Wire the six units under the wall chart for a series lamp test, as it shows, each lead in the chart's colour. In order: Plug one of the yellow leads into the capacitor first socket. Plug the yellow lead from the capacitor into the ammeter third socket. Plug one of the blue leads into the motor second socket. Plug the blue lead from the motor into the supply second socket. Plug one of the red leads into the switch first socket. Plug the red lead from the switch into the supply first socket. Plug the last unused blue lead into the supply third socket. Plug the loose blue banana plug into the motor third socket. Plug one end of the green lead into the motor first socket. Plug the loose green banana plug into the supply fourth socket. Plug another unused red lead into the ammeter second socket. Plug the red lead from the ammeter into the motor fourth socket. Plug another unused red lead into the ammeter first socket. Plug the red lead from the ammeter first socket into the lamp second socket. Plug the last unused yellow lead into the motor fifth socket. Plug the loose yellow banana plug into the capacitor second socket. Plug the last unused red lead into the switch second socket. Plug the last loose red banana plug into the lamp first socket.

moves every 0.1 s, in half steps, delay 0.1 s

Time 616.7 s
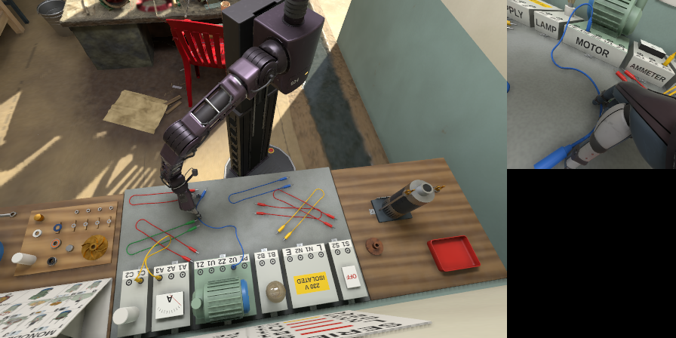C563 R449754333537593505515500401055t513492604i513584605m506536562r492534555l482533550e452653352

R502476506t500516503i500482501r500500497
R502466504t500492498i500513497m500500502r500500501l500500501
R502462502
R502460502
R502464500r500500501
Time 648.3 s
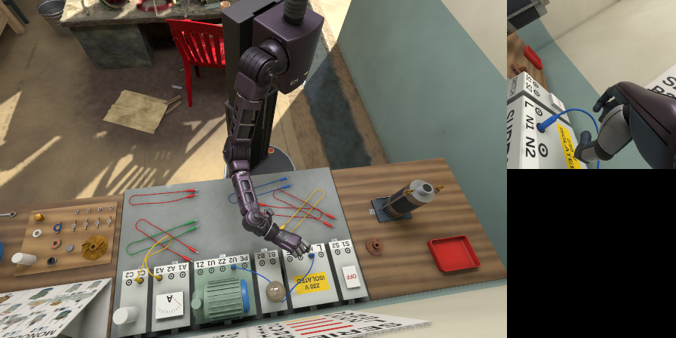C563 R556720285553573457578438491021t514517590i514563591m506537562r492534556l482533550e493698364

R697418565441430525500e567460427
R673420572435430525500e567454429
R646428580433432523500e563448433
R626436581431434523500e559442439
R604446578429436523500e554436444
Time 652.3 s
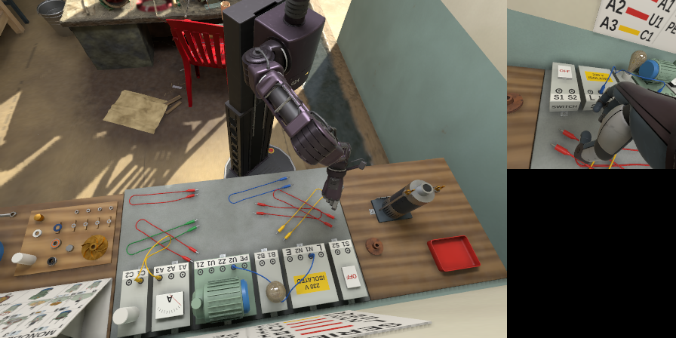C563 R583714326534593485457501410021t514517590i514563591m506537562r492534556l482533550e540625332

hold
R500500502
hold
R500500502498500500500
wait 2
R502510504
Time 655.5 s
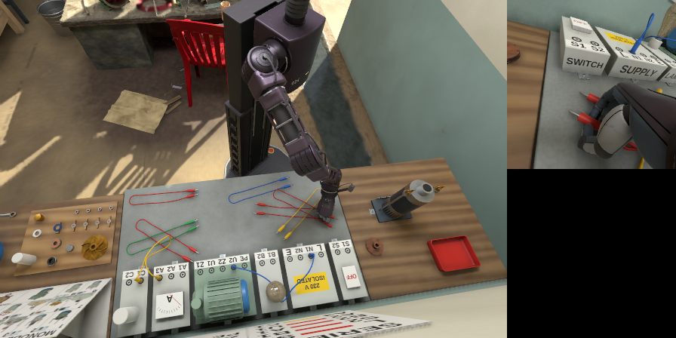C563 R588757324532594485456500410004t515526591i516548592m506537562r492534556l482533550e544664342

Rt503523485i505480482m500500497l501500498
Rt504525483i505478480r500500497
Rt505526483i506477481m500500497l501500498
Rm500500497r500500498l501500498
Rr500500498
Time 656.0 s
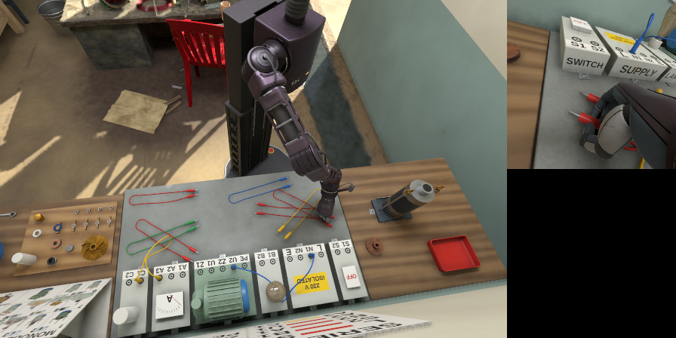C563 R588757324532594485456500410000t514528589i516546590m506537559r492533553l482533548e544664342

R500494502m500500497r500500498l500500498
R500482502500502500500
R500468502t504524482i506476480m500500498r500500498l500500498
R500444504504508502500m500500498r500500498
R500416504510518504500
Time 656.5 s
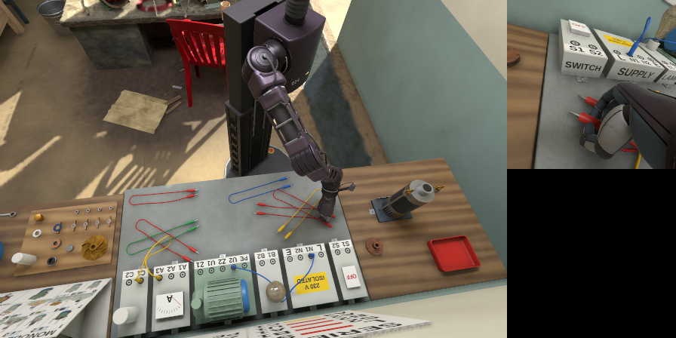C563 R588752324532594485455501411000t514529590i516547591m506537555r492533550l482533545e543659340

R498392506514530507500e497418470
R496374510517542513500m500501499r500501499l500501499e521392483
R497362512517554517500e536378498
R497358514513560519500
R495356516513560515500e541366528
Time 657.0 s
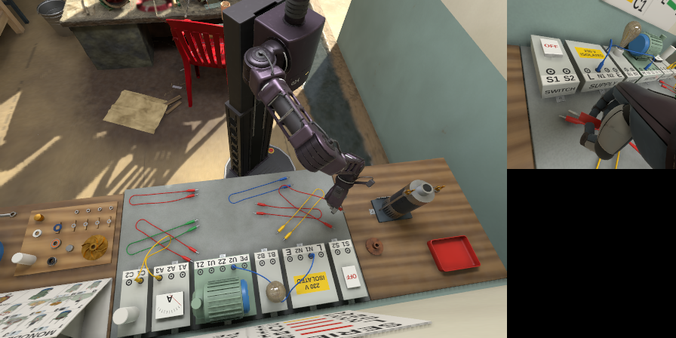C563 R587726325520597488431506428000t514529589i516547591m506538553r492534549l482534543e546639336

R493356516510554506500r500501499l500501500e521362531
R493358514512544489500e479370517
R489360517513530473500e434386497
R489368515516516457500e393402483
R489374515518504443500e363422476
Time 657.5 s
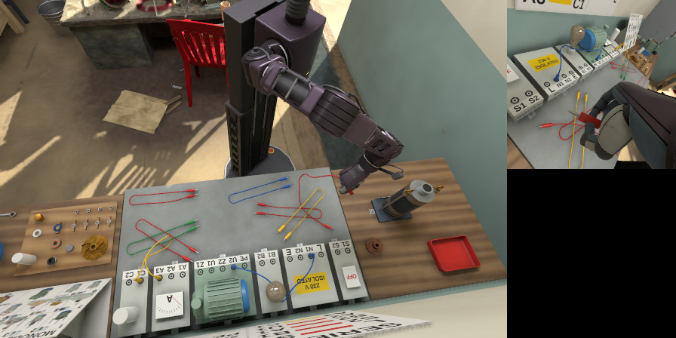C563 R585690328519598491408514463000t514529589i516547591m506538553r492535548l482535543e545606339

R489382513519496437500r499501499e347448477
R491386514521490435500e343474481
R493388514523490437500e351498489
R493386514525494441500e370512496
R493378514528502449500
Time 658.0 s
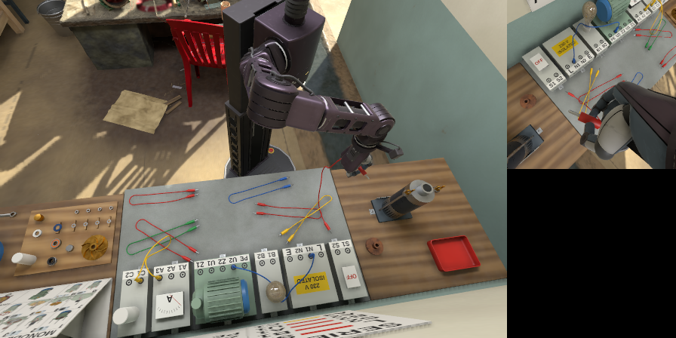C563 R584656332570570511435570470000t514529589i516547591m506538553r491536547l482535543e501595334

R493370516528510459500
R495364516527522467500
R495362516523532473500e463476524
R495368516519538477500e475464529
R497376516517542481500e483460531
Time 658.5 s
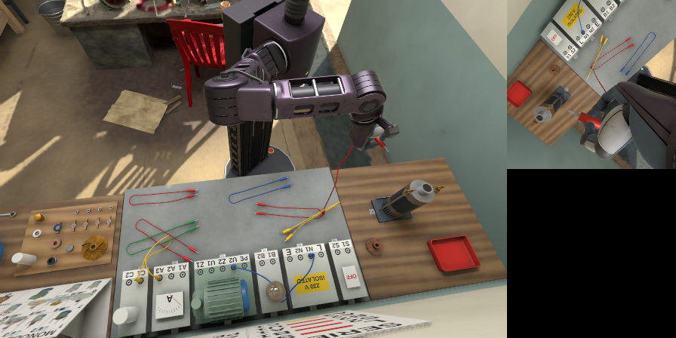C563 R582624335590542511458591494000t514529589i516547591m506538553r491536547l482535543e488594337

R498400510513536483500e491468524
R500428506507526488500
R500462504504514494500
R502484502
hold
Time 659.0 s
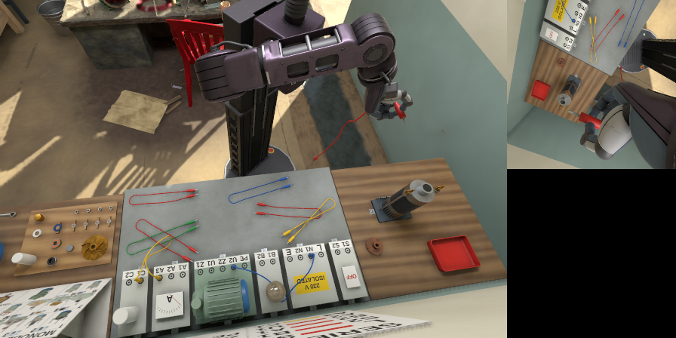C563 R582601337595531489471595513000t514529589i516547591m506538553r491536547l482535543e486586343

hold
hold
hold
hold
hold
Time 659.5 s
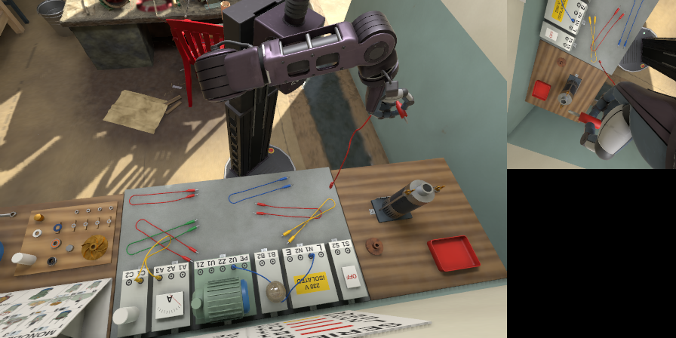C563 R582601337595531489471595513000t514529589i516547591m506538553r491536547l482535543e486586343

hold
hold
hold
hold
hold
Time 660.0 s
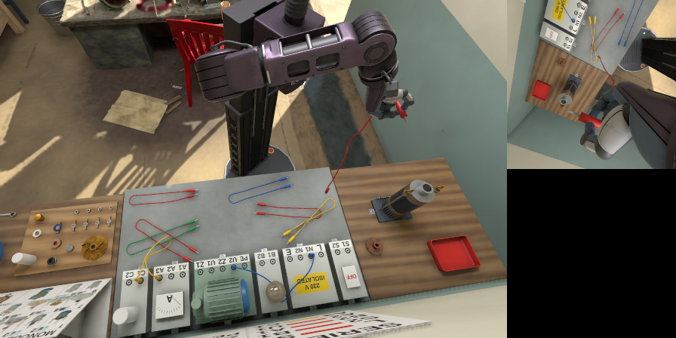C563 R582601337595531489471595513000t514529589i516547591m506538553r491536547l482535543e486586343

hold
hold
hold
Rt506524482i506476480
hold
